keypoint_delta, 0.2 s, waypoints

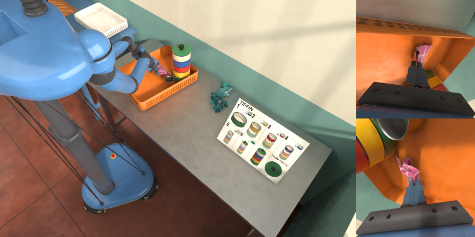R -166 1201 1292, 21 85 48, -69 48 -55, 2. L -232 1201 1374, 51 85 10, 69 -48 55, 2. Base. Camera 1298, 0 81 58, 100 1 0

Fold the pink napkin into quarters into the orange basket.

R475525481504497502511495508 L476525481504496503511493508 B500500500
